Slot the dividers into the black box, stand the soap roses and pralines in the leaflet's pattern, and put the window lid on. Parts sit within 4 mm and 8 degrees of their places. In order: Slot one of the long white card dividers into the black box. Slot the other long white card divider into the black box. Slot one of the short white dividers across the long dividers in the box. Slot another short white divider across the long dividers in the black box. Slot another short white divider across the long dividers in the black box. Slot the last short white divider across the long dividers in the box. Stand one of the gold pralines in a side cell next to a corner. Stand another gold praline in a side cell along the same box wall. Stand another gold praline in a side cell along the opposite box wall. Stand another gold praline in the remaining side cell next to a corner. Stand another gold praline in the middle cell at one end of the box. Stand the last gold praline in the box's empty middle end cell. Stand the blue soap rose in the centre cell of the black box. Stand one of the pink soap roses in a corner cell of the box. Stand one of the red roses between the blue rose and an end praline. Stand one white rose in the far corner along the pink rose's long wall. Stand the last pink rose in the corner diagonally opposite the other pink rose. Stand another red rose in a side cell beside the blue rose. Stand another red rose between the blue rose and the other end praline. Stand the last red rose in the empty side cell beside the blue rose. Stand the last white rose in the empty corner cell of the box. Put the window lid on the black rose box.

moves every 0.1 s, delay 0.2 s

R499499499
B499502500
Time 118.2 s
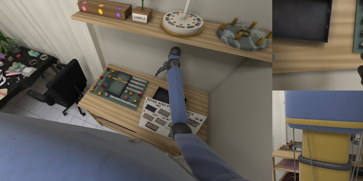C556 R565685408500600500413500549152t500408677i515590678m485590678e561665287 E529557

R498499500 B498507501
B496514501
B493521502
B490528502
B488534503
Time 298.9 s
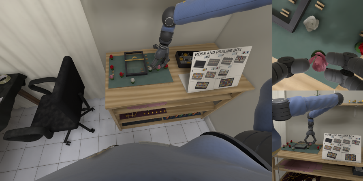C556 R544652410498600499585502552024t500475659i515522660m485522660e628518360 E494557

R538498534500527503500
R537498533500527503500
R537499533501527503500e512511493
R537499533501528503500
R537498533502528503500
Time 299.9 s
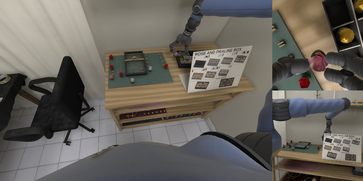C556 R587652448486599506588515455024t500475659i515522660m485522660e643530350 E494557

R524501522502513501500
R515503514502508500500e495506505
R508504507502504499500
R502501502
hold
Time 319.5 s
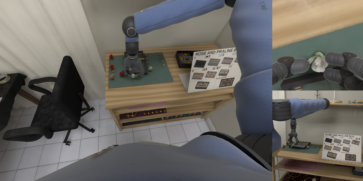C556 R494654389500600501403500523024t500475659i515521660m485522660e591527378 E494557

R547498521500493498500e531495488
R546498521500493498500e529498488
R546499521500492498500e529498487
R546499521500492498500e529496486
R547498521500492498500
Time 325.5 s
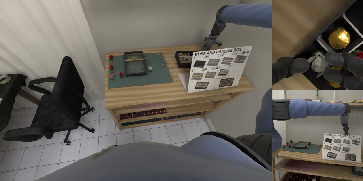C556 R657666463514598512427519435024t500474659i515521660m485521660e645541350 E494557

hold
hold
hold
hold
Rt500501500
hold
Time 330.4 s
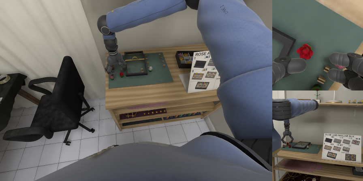C556 R459659401501600500414501448036t500470659i515529660m485528660e556531383 E494557

R488502495
hold
R498500499
R499499499
hold
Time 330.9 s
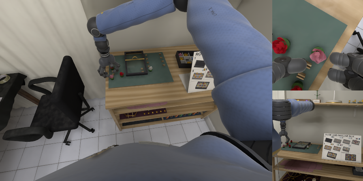C556 R449659397500600500414500449036t500470659i515529660m485528660e547533383 E494557

R499500499
R499507499
R499515499
R499517499
R500514499
R500508499
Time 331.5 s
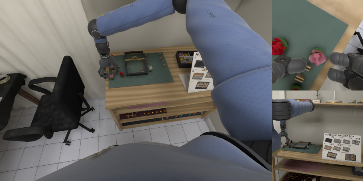C556 R449663397500600500414500449036t500470659i515529660m485528660e547536384 E494557

hold
hold
hold
Rt500505500i500495500m500495500
hold
Ri500495500m500495500
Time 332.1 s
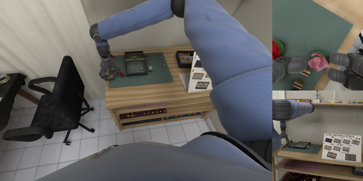C556 R449667398500600500414500449036t500470659i515529660m485528660e547539384 E494557

Rt500503500i500495500m500495500
Ri500495500m500495500
Rt500503500i500495500m500495500
Rt500503500i500495500m500495500
Rt500500499i500499499m500499499
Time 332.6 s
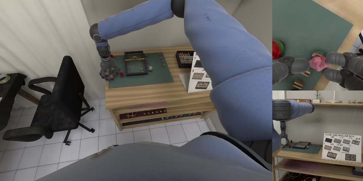C556 R449667398500600500414500449023t500476659i515522660m485521660e547539384 E494557

Rt500502497i500498498m500498498
Rt500503497
Rt500505498i500496499m500496499
hold
Ri500496499m500496499
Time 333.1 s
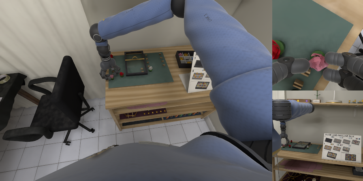C556 R449667398500600500414500449022t500476658i515521660m485520660e547539384 E494557

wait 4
R499500498
Re498499500
hold
hold
hold
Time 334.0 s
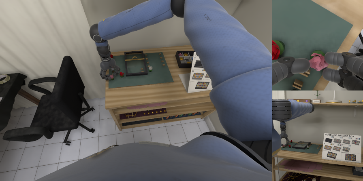C556 R449668397500600500414500449022t500476659i515520661m485520661e546539384 E494557

R500489499
R500478499
R501467500500501500500
R506462501500502500500
R524472504500504499500e525483499
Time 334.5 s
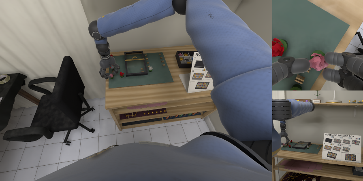C556 R449662397500600500414500449022t500476659i515520661m485520661e547536383 E494557

R543487507500507499500e538491499
R552496510500508499500e545496498
R553499510500508498500e544499497
R551498510501508498500e539488494
R552498509501509498500e536480492
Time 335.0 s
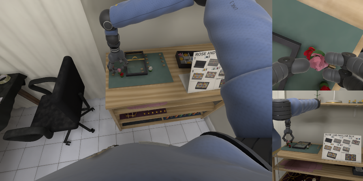C556 R468652401501600500409501458022t500476659i515520661m485520661e564528382 E494557

R552498509500510498500e536488492
R552498509500510498500e541496491
R553500509500509498500e542500490
R553499510500510498500e541500489
R552498510500510498500e537502489
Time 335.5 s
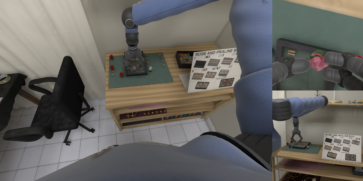C556 R498652406504600501403504475022t500476659i515520661m485520661e586521378 E494557

R552499509500510498500e536503488
R552499509500511498500e535502487
R552498510501511498500e534502486
R552498510501511497500e532503486
R552499509500511497500e531502485
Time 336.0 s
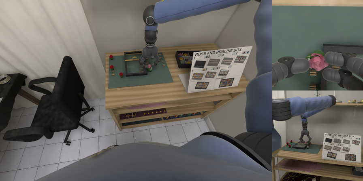C556 R527652412506600500400506495022t500476659i515520661m485520661e608521371 E494557

R552499509500511498500e529503485
R552498510500511498500e528504485
R553498510500511498500e526504485
R551498509500511498500e523504486
R552498509500511497500e522504486
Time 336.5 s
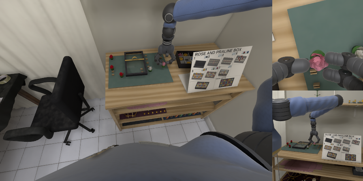C556 R557652418509600498402509516022t500476659i515520661m485520661e626522361 E494557

R551498510500511497500e520505487
R551499509500510498500e519505487
R552498509500510498500e517505488
R552498510499511498500e515505489
R552498510499511498500e512505491
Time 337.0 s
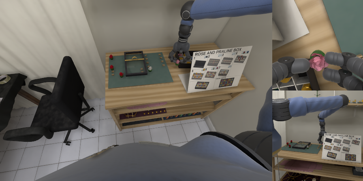C556 R586652423512599495407512536022t500476659i515520661m485520661e639523353 E494557

R552498510500510498500e511505492
R553498509500509498500e510506493
R553498509500509498500e507508496
R552498510500509498500e505507497
R551498510500509498500e502507500
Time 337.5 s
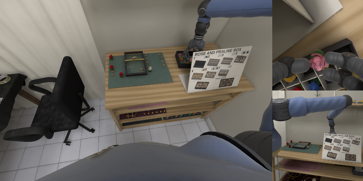C556 R616652429512599491417515553022t500476659i515520661m485520661e646525346 E494557

R552498509500509497500e500508502
R551498509500508498500e498509504
R549498509500507498500e496508505
R541500507500506498500
R531502505500504499500
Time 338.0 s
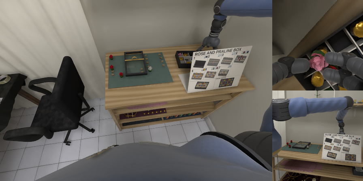C556 R645652435512598488427518566022t500476659i515520661m485520661e649527344 E494557

R519504503500502499500
R509504501
hold
R499499499501500499500
hold
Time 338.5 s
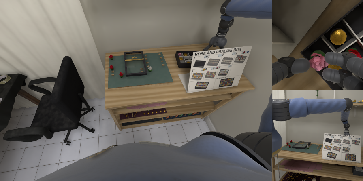C556 R658655437513598486431519570022t500476659i515520661m485520661e647531346 E494557

hold
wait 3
R499497498
hold
hold
hold
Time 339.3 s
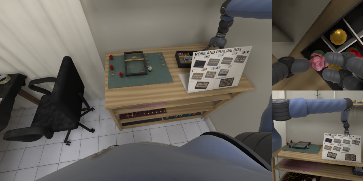C556 R657655437513598487431519570022t500476659i515520661m485520661e648531346 E494557

R498503499
R498509499
R498513498
R498515499
R499515499
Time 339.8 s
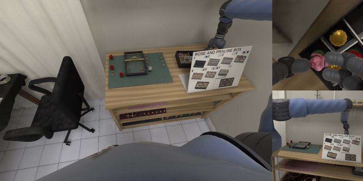C556 R657658437513598486431519570022t500476659i515520661m485520661e648532346 E494557

R499513498
R499508498
R499505498t500504498i500495497
hold
hold
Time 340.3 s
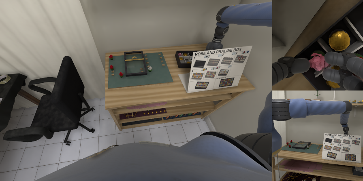C556 R657665437513598486431519570022t500476659i515520661m485520661e647536347 E494557

hold
R499498499t500502499i500498499m500498499
Rt500501500i500500501m500501500
Rt500498500i500502500m500502500
Rt500497500i500503500m500503500
Rt500495500i500505500m500504500
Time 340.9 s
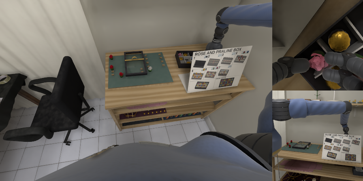C556 R657666437513598487431519570022t500475659i515520660m485519661e647537348 E494557

Rt500495500i500507500m500508500
hold
Rt500499499
hold
hold
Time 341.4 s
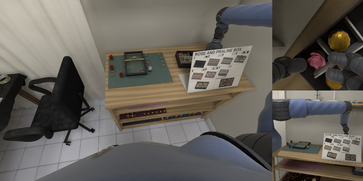C556 R657666437513598487431519570034t500470659i515527661m485527661e647537348 E494557

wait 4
R499489499e494496505
R496480499e494492505
R482480500500501500500
R468486501
R456493503500501500500
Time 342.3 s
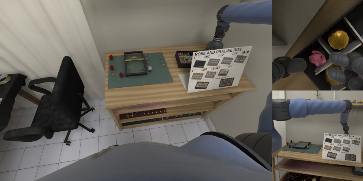C556 R656662437513598487431519570036t500470658i515528661m485529661e647534347 E494557

R448497504501501501500
R446499503501502501500e484503514
R446498503e481500515
R446497504501501502500e480501516
R446498504501502502500
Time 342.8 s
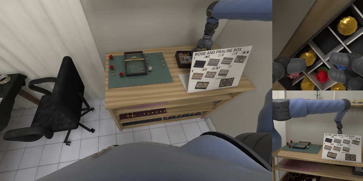C556 R633659439513598488433518572036t500470658i515528661m485529661e642532351 E494557

R446498504
R447499504501502501500
R447498504501502502500e477503516
R446498503501502502500
R447498503501502501500
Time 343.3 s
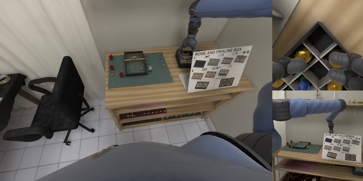C556 R604659442511599489435515574036t500470658i515528661m485529661e633532359 E494557

R446499504501502501500
R446498505501502502500e472504516
R446498504502502502500
R447498503
R446499503501501501500e465501516
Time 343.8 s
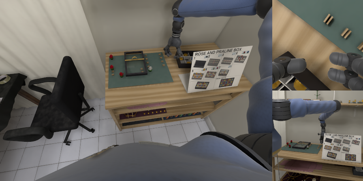C556 R574659445508599490437513577036t500470658i515528661m485529661e619533367 E494557

R446499504501502502500e463495515
R447497504502502502500e463496514
R447498503502502501500
R447498503502502501500
R446499504502502501500
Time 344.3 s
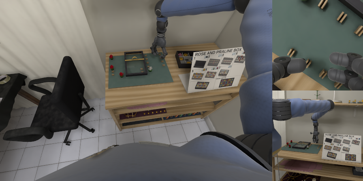C556 R545659448506600492440510579036t500470658i515528661m485529661e601531375 E494557

R446499504501502501500e460508511
R446498504501502502500e459508510
R446497504502502501500e461508508
R447498503502502501500e459508507
R446499503
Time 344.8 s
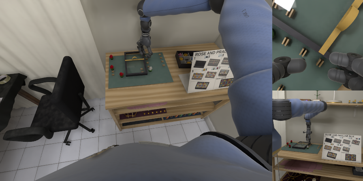C556 R516659451504600494443507582036t500470658i515528661m485529661e581534381 E494557

R446499504502501501500
R446499504502502501500
R448498504502502501500e451508501
R446499503502501501500
R447498503502501501500
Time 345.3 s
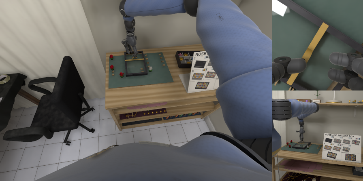C556 R487659454502600496445504584036t500470658i515528661m485529661e558538384 E494557

R446499503502502501500
R449498504
R450499503502501501500e442511489
R458500502e448510488
R466500502e452513488
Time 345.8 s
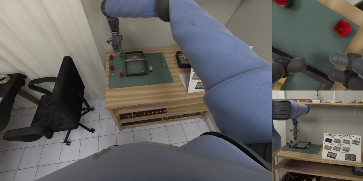C556 R458659457501600498448502585036t500470658i515528661m485529661e529543382 E494557

R478501500501501500500
R488500500
R495500499
hold
hold
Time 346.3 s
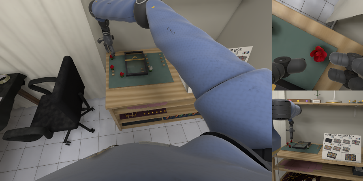C556 R442660459500600499449501586036t500470658i515528661m485529661e510547377 E494557

hold
hold
hold
R502500498
hold
hold
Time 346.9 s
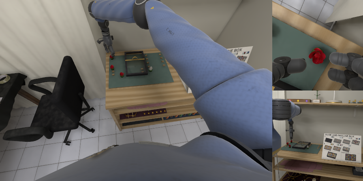C556 R441660459500600500449500586036t500470658i515528661m485529661e509547377 E494557

hold
R501507498
R502515498
R501518498
R500514499
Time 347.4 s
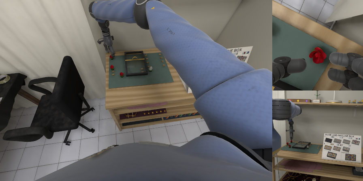C556 R442661459500600500449500586036t500470658i515528661m485529661e510548377 E494557

R500507498
hold
hold
hold
Rt500506500i500495499m500495499
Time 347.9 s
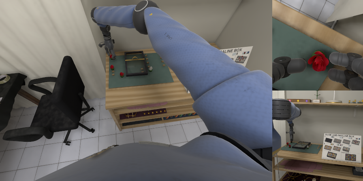C556 R442668459500600499449501586036t500470658i515528661m485529661e509552376 E494557

Rt500507500m500494499
Ri500494499
Ri500495500m500495500
Ri500495500m500495500
Rt500497500i500500499m500499500
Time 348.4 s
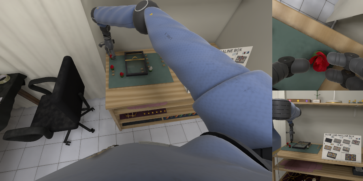C556 R442668459500600500449500586025t500476658i515524660m485524660e509552376 E494557

Rt500500499i500499499m500499499
Rt500502498m500499498
Rt500504499i500497500m500497499
Rt500502500m500498500
hold
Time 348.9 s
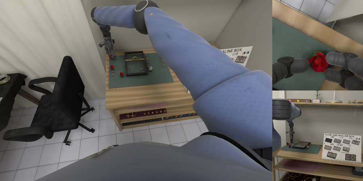C556 R442668459500600500449500586024t500475658i515522660m485522660e509552376 E494557

hold
R500490498t500502499i500498499m500498499
R501479498
R503466498500499500500t500503499i500497499m500497499
R507462497500498500500e509476504
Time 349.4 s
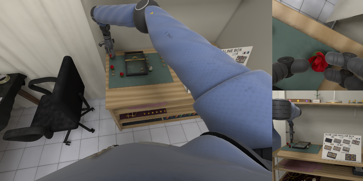C556 R442665459500600500449500586024t500475659i515521660m485521660e509551376 E494557

R525471496500497500500t500504499e528469507
R545486494500495500500t500504498e549474511
R555496493499494500500i500497498m500496498e558486511
R556498493499494500500e556491508
R554499492499493500500e552493505
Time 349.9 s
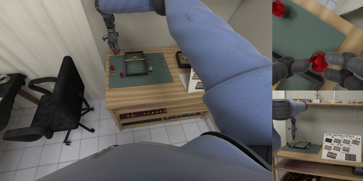C556 R456652457500600501443499583023t500475659i515521660m485521660e527536381 E494557

R554499492499493500500e550492502
R554498492499493500500
R554498492499492500500
R554499493499492500500
R554499493499492500500
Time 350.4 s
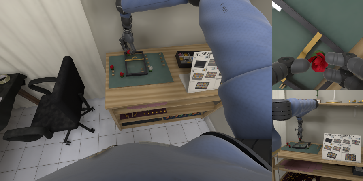C556 R486652453500600501433499574023t500475659i515521660m485521660e559528383 E494557

R553499493500492499500
R553499493500492499500
R552498493499491500500
R553498493499491500500e538495489
R553498493500492499500
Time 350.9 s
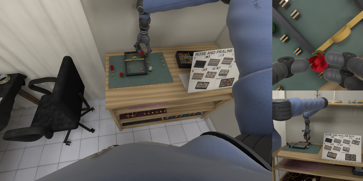C556 R516652450500600501422499562023t500475659i515521660m485521660e586525379 E494557

R554498493500492499500
R553498493499491500500e535497486
R553498493499491500500e533496485
R553498493500492499500e535502484
R553498493500492499500
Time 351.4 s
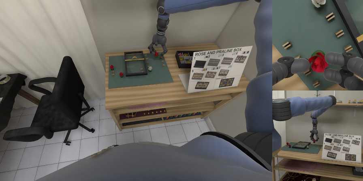C556 R546652446499600500412499548023t500475659i515521660m485521660e608521370 E494557

R553498493500492500500
R553498493500492500500e535513482
R553499492499492499500e533515482
R553499493499492499500e528507482
R553498494500492499500e526501481
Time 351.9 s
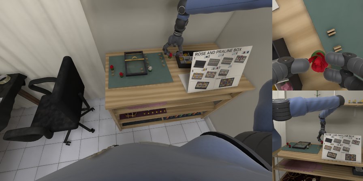C556 R575652443499600500406499534023t500475659i515521660m485521660e629523359 E494557

R553498493500493499500e524500481
R553498492500493500500e526508480
R552498493500493500500e526514480
R553498493500493499500
R550499493500494499500
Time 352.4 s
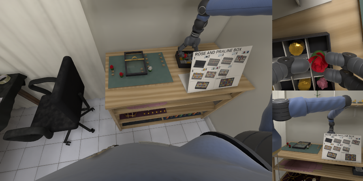C556 R605652439499600500402499519023t500475659i515521660m485521660e645525347 E494557

R541500494500496499500
R533501495500497499500
R521503497
R510504498500499499500
R503502499
